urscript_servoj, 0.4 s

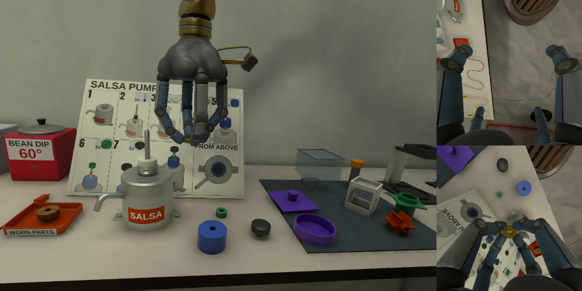R joints 20 91 -109 115 83 -73 16, 516 43 953, 0 0 -100, 17 99 -1, 26, tips 0 -21 179, 23 0 178, 0 25 179, -23 0 179. L joints -69 -64 102 145 82 -113 53, 338 481 1086, 8 -3 -100, -91 -40 -6, 195, tips 0 110 179, 110 0 179, 0 -110 179, -110 0 179. Torso joints 393. Base. Camera 103 217 1062, 83 -48 -28, -48 -87 7
servoj([0.3404, 1.5854, -1.8957, 2.0037, 1.4437, -1.2735, 0.2776]) # right
rq_move(221) # right
set_thumb([0.000, -0.021, 0.179]) # right
set_index([0.023, 0.000, 0.178]) # right
set_middle([0.000, 0.025, 0.179]) # right
set_ring([-0.023, 0.000, 0.179]) # right
servoj([-1.2039, -1.1115, 1.7756, 2.5323, 1.4385, -1.9713, 0.9230]) # left
rq_move(0) # left
set_thumb([0.000, 0.110, 0.179]) # left
set_index([0.110, 0.000, 0.179]) # left
set_middle([0.000, -0.110, 0.179]) # left
set_ring([-0.110, 0.000, 0.179]) # left
set_torso([0.393])
set_base([0.000, 0.000, 0.0000])

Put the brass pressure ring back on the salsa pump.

servoj([0.2487, 1.6118, -1.8510, 1.9072, 1.5100, -1.2901, -0.0391]) # right
rq_move(240) # right
set_thumb([0.000, -0.009, 0.173]) # right
set_index([0.006, 0.002, 0.169]) # right
set_middle([-0.001, 0.006, 0.169]) # right
set_ring([-0.005, -0.001, 0.169]) # right
servoj([-1.1988, -1.1061, 1.7648, 2.5329, 1.4274, -1.9689, 0.9178]) # left
set_torso([0.397])
set_base([0.000, 0.000, 0.0003])
